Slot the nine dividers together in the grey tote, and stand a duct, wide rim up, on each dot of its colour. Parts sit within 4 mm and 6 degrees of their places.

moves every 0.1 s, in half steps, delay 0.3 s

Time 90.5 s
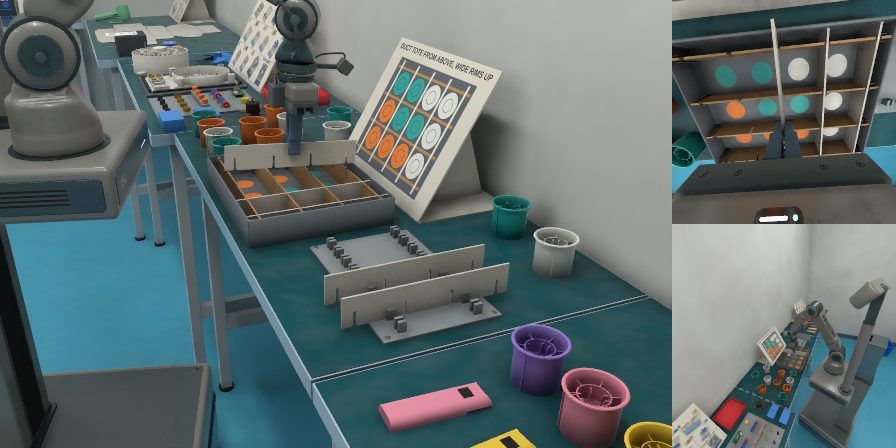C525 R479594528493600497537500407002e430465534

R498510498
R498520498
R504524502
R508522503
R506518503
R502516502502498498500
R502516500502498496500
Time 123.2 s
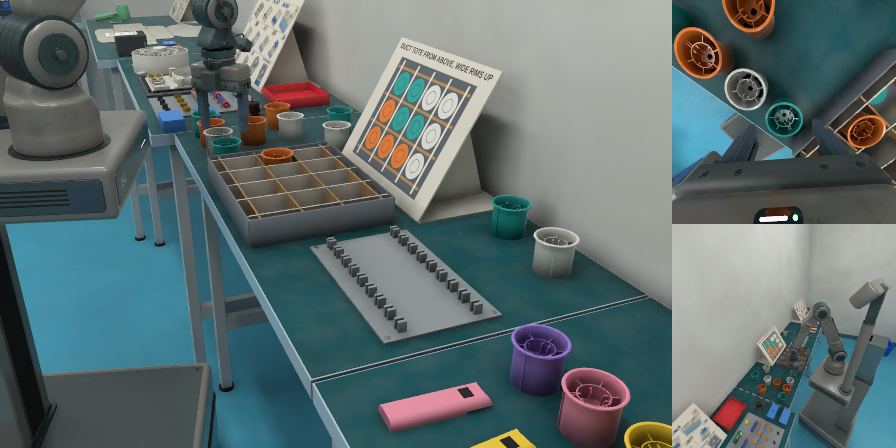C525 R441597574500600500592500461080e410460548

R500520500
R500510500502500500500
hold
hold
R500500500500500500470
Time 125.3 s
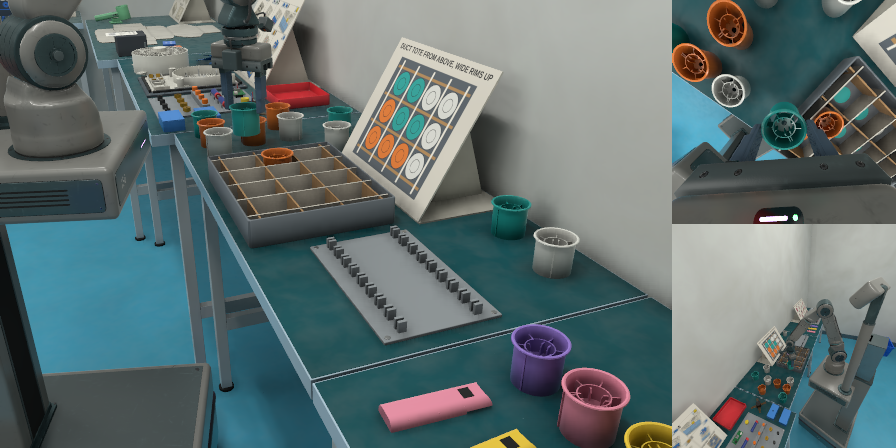C525 R456585569499600501592501460062e409457541

R581512472
R558514481
R535516488
R516512496
R504504500
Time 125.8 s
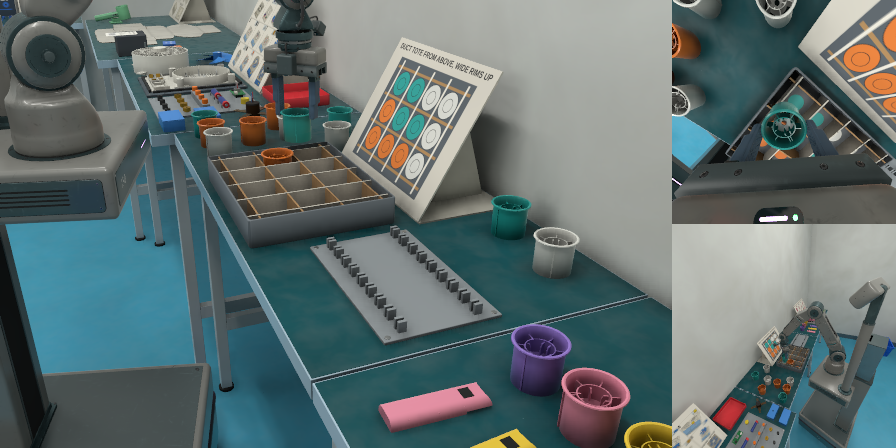C525 R481587560499600500592500460062e424464542

hold
hold
hold
hold
hold
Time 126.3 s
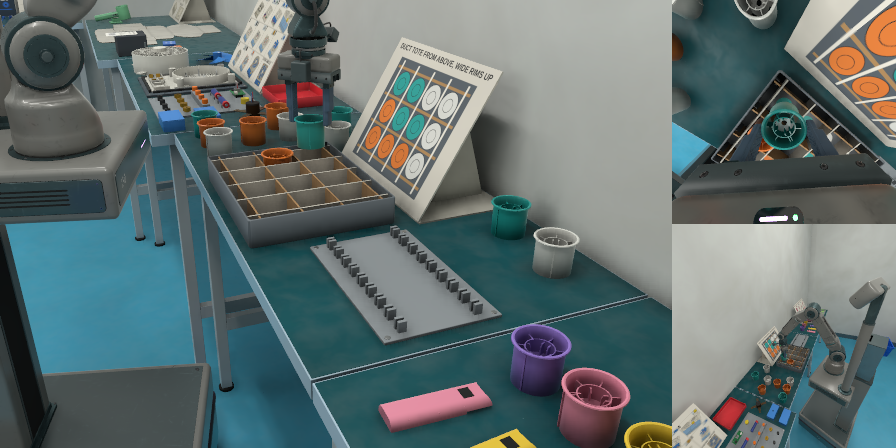C525 R486589559500600500592500460062e428466542

R500506498
R500514498
R500526500
R500532500
R500540500
R500546500
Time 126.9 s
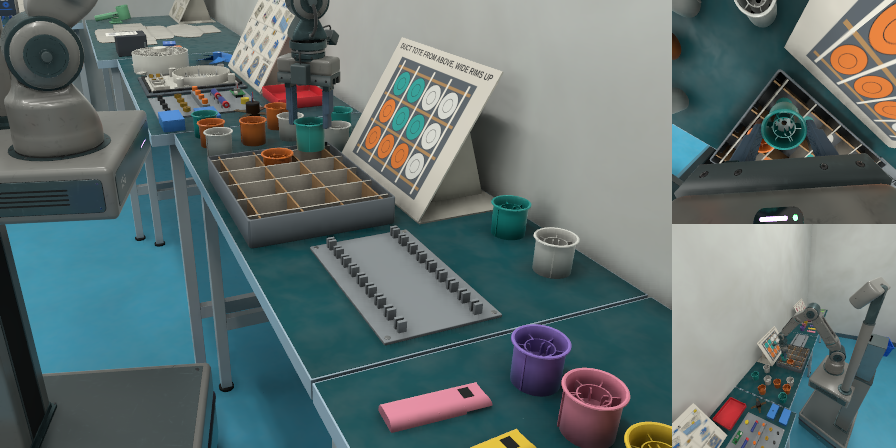C525 R486591559500600500592500460062e429467542

R500542500
R500536500
R500524498
R500516500
R500508500
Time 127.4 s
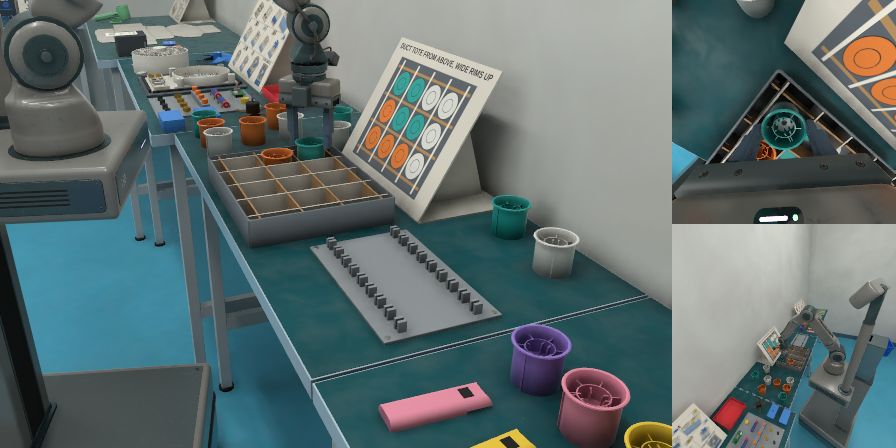C525 R486601559500600500592500460062e435472544

hold
hold
R500502500500500500514
hold
hold
hold
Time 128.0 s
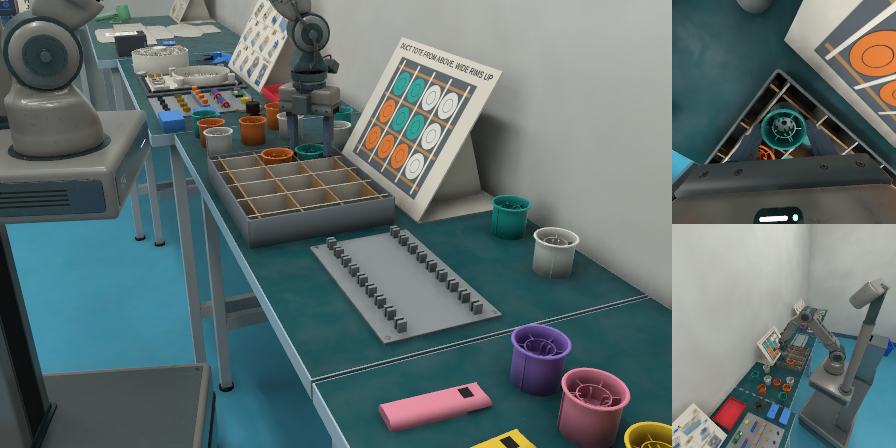C525 R486604559500600500592500460062e437474545

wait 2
R500478504
R504458514500500500504
R514454547
R522466580e487506540
R528482601
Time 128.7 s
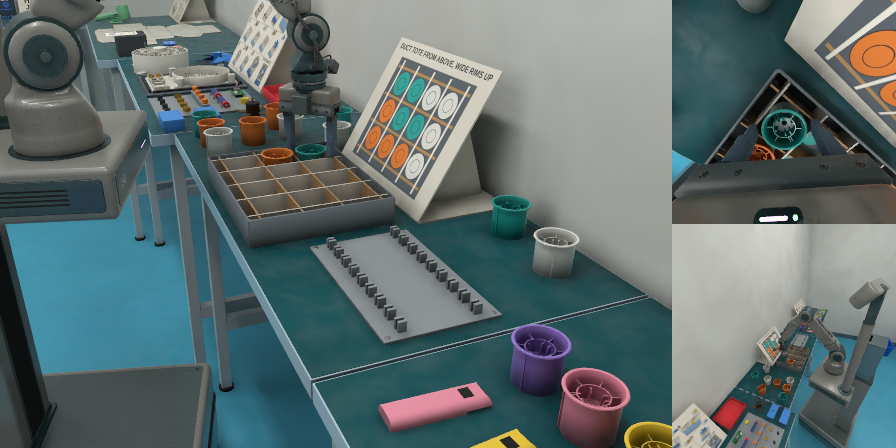C525 R486603559500600500592500460076e436473545

R529490605
R529494605
R529496603
R525498594
R521500578
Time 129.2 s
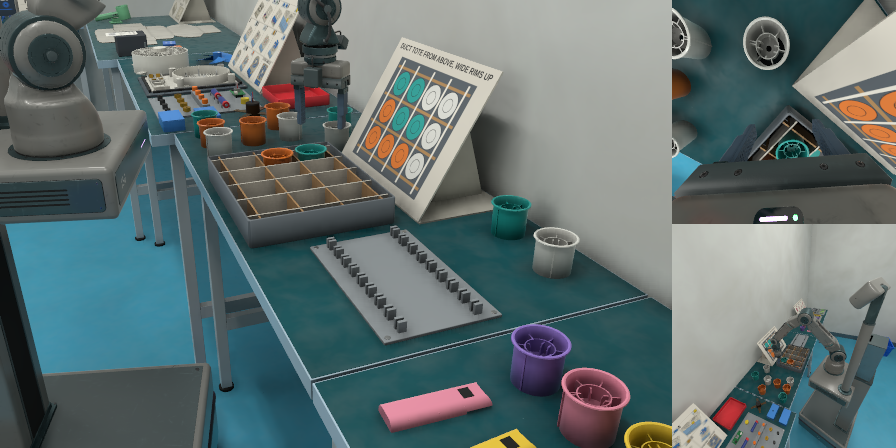C525 R492596579500600500592500460080e434475554

R515504557
R509508537
R504508518
R503502506
hold
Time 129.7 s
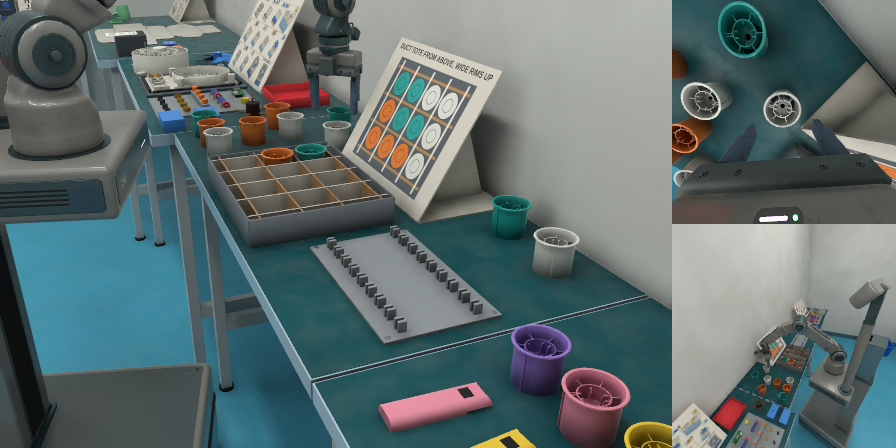C525 R498595601500600499592500460080e437484565

hold
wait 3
R502512500
R502526500
R502536498
R502536498
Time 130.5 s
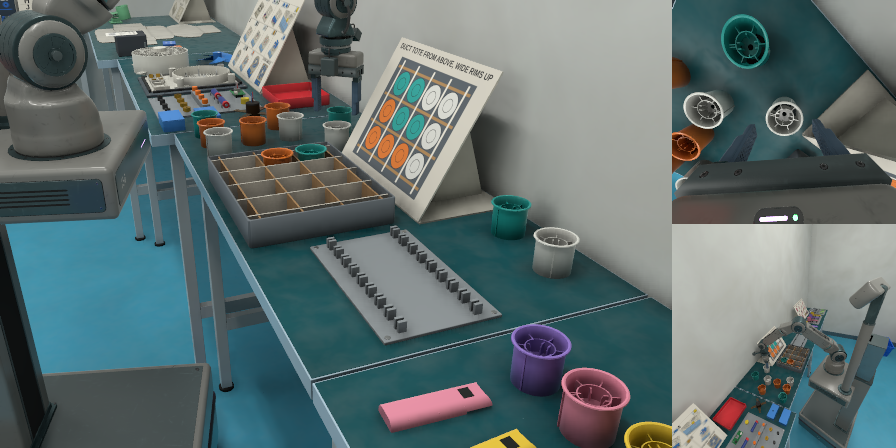C525 R498596603500600500592500460080e438486566

R500530498
R500522500
hold
R500502500
R500500500500500500470
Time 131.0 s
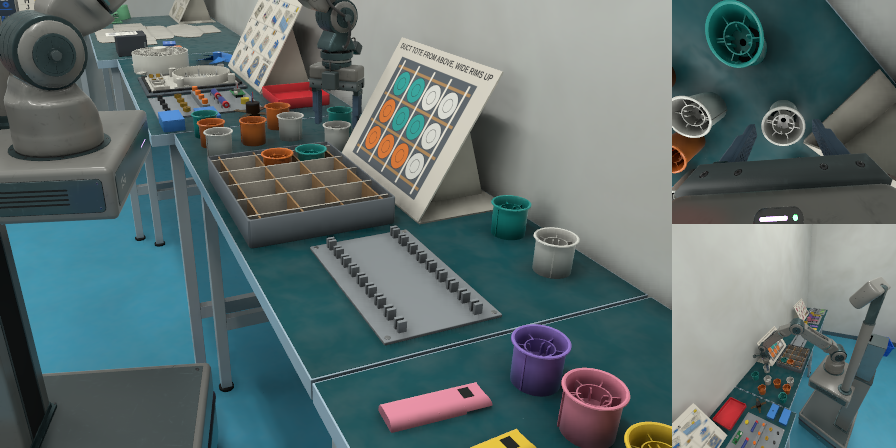C525 R499604603500600500592500460080e440490567

hold
hold
hold
hold
hold
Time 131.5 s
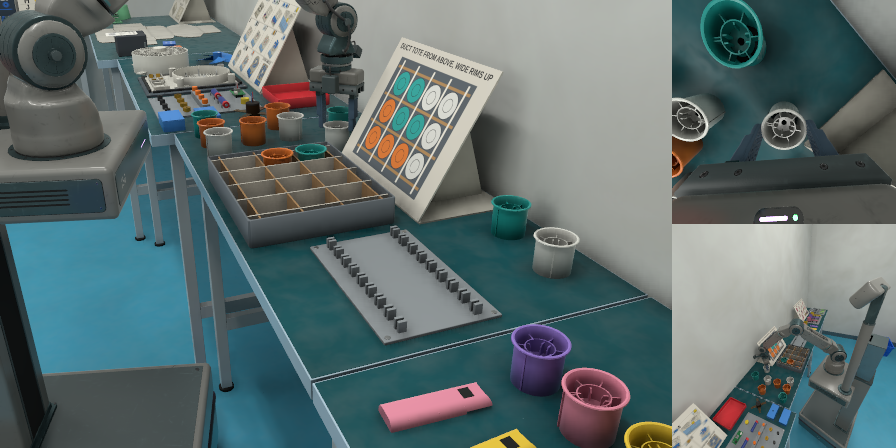C525 R499605603500600500592500460061e441491568

R500484500
R500464500
R500436496e476466489
R498420486e472458481
R499422458e474450465
R501440427e480450450
R502464403e487456445
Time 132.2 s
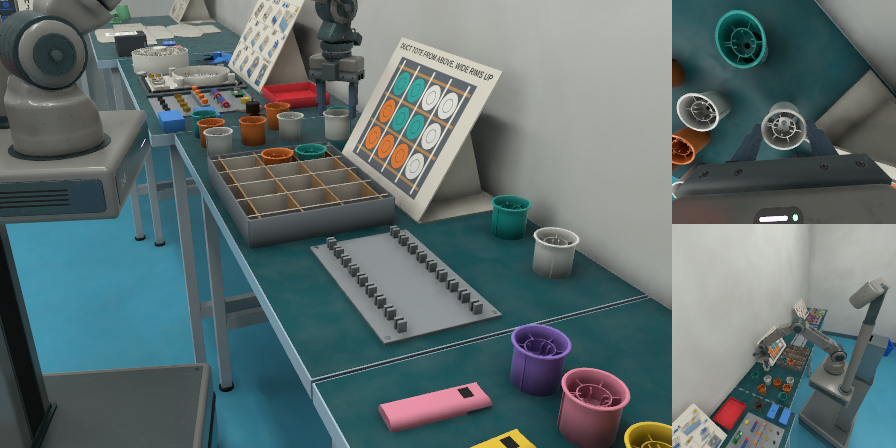C525 R499596602500600500592500460061e438487566

R501484395e494464446
R501496393e496470448
R501500391e498474450
R501502391e498478450
R501500391e500480452
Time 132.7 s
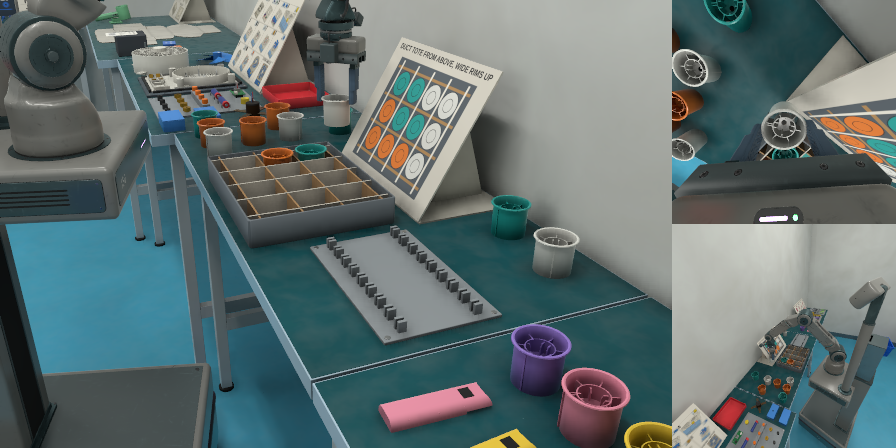C525 R499585581500600500592500460061e434475554

R501500393e500484452
R501502393e500486452
R499504393e502490453
R499502395e503490455
R501504405e505494461
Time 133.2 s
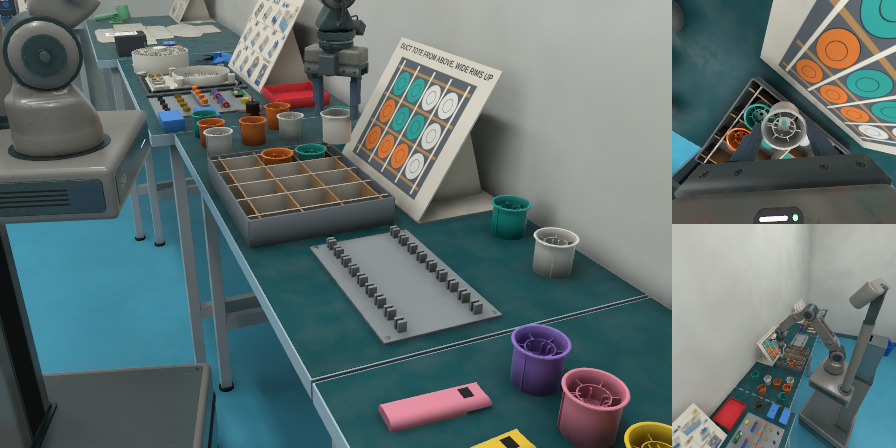C525 R499586553500600500592500460061e433469541

R500510419
R501514445
R500516466
R500510484
hold
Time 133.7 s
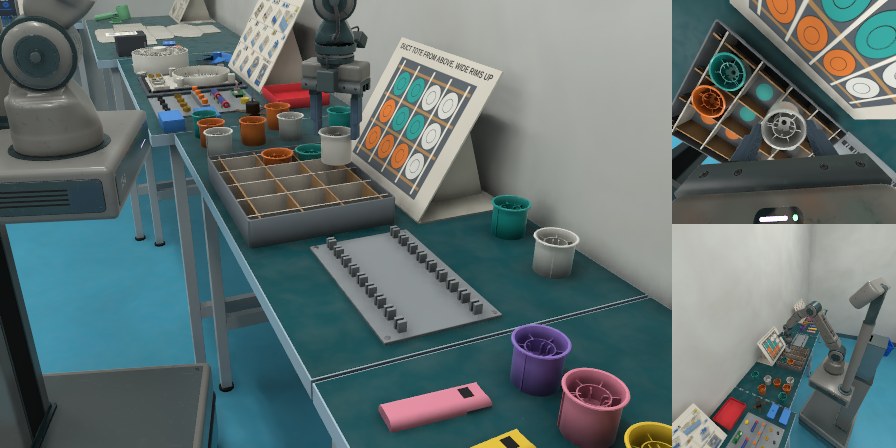C525 R499587529500600500592500460061e435468530

hold
hold
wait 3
R500506500
R500514500
R500526500
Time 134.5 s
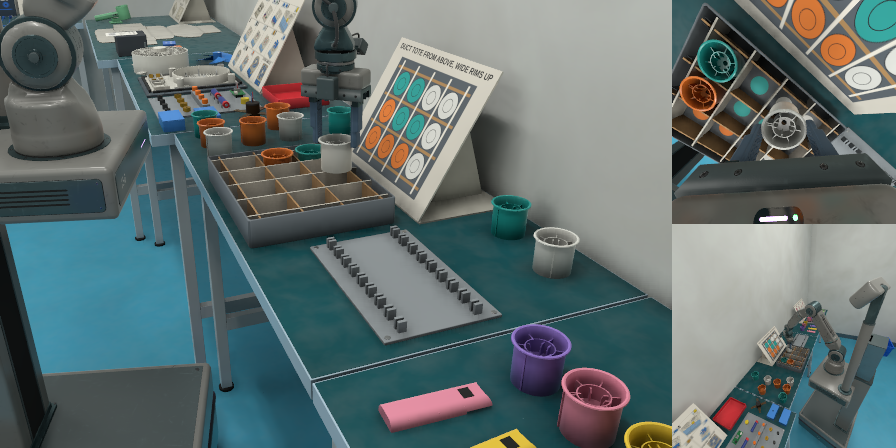C525 R499589526500600500592500460061e436468528

R500534500
R500542500
R500544500
R500542500
R500536500
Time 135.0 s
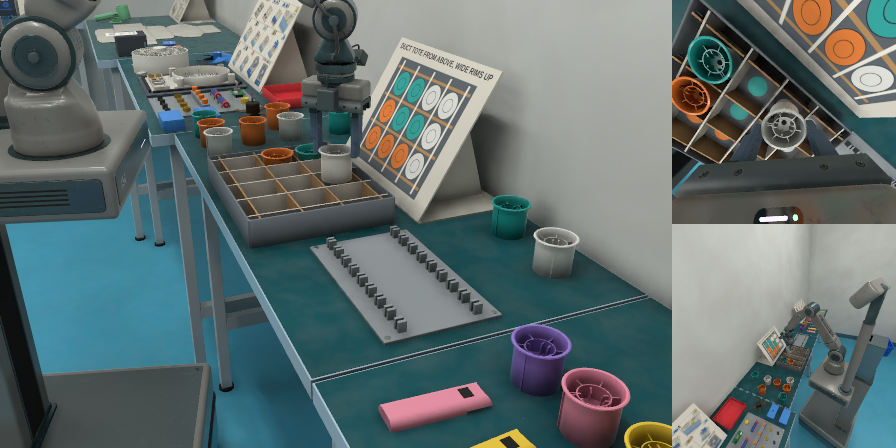C525 R499595526500600500592500460061e439471529

R500526500
R500516500
hold
R500502500
hold
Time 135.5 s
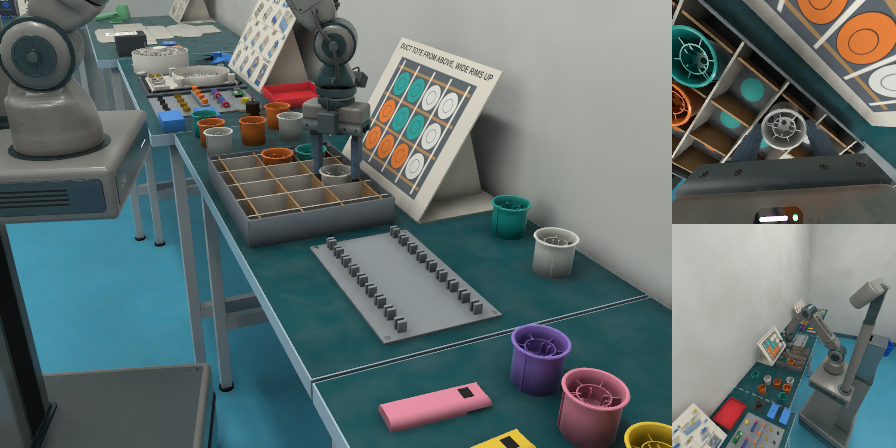C525 R499604526500600500592500460061e445475529

hold
R500502500500500500515
hold
R500500500
hold
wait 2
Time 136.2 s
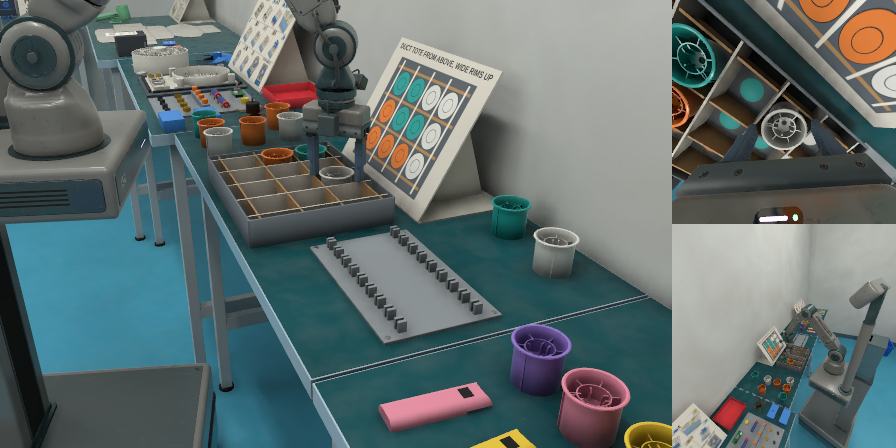C525 R499605526499600500592501460076e445476529

R500478500
R497456506500500500504
R482448532
R465456563
R453474582
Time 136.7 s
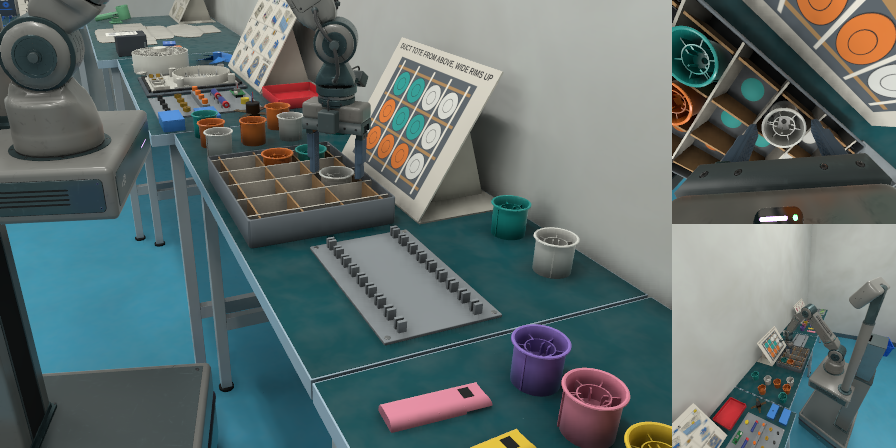C525 R499602526499600500592501460077e444475529

R448488591
R447498593e464488549
R447500595
R445500595
R447500595502500500500
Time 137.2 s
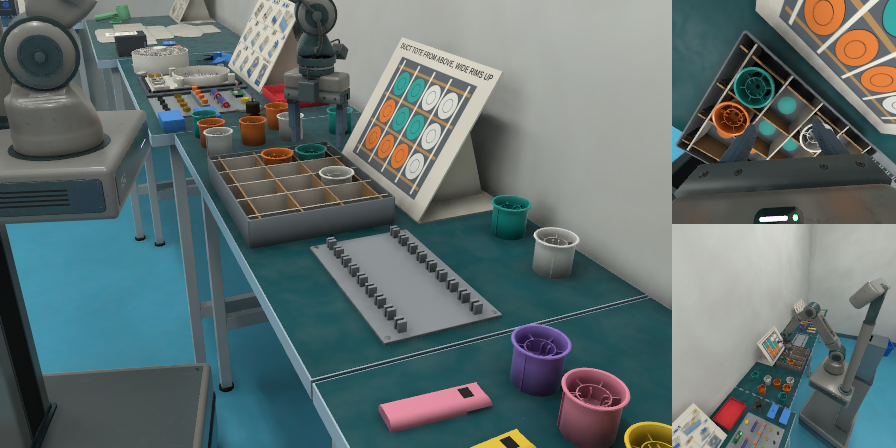C525 R489594544500600500592500460080e434468535

R447500595
R447500595
R447500595
R447500595
R445500595
